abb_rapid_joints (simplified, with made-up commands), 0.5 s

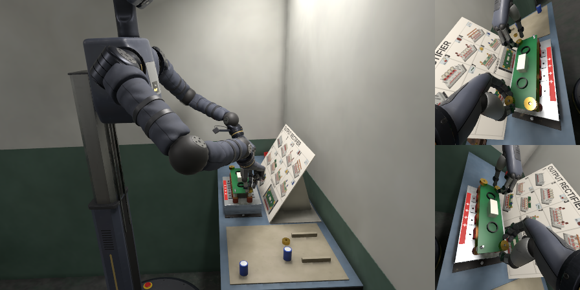R joints 47 35 -84 99 48 -40 8, 453 -33 958, 0 0 -100, 49 87 0, 30, tips 14 25 124, 24 69 126, 6 69 125, -10 40 66, -21 39 59. L joints 26 52 -58 104 57 -41 -13, 444 183 955, 0 2 -100, -59 81 1, 17, tips 15 -31 124, 23 -61 125, 7 -64 125, -10 -40 59, -21 -40 54. Torso joints 924. Base. Camera 369 -1039 1475, -3 95 -32, 100 2 -4
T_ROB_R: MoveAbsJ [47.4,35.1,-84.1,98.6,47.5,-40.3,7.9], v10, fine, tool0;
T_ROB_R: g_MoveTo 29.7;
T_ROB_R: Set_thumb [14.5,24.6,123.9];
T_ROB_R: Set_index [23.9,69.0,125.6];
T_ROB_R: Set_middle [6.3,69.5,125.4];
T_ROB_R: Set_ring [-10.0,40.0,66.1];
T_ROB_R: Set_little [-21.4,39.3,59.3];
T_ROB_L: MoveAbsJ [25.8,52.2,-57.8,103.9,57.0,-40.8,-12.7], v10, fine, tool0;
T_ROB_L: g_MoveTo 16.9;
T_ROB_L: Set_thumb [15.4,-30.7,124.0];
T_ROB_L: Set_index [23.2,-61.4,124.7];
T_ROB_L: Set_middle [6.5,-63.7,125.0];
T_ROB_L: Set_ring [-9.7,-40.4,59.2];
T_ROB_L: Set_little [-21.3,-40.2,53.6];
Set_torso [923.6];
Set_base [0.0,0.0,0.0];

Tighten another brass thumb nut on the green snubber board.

T_ROB_R: MoveAbsJ [47.5,35.1,-84.1,98.4,47.8,-40.2,7.7], v10, fine, tool0;
T_ROB_R: g_MoveTo 29.9;
T_ROB_R: Set_thumb [14.1,24.5,123.9];
T_ROB_R: Set_index [23.9,68.8,125.6];
T_ROB_R: Set_middle [6.5,68.7,125.3];
T_ROB_R: Set_ring [-10.0,40.0,66.2];
T_ROB_R: Set_little [-20.8,38.6,58.5];
T_ROB_L: MoveAbsJ [44.1,44.5,-69.6,83.5,97.9,-64.5,-83.4], v200, fine, tool0;
T_ROB_L: g_MoveTo 1.9;
T_ROB_L: Set_thumb [14.9,-44.6,119.9];
T_ROB_L: Set_index [22.8,-56.1,123.8];
T_ROB_L: Set_middle [5.8,-55.8,123.0];
T_ROB_L: Set_ring [-10.7,-42.2,56.0];
T_ROB_L: Set_little [-21.3,-41.2,51.6];
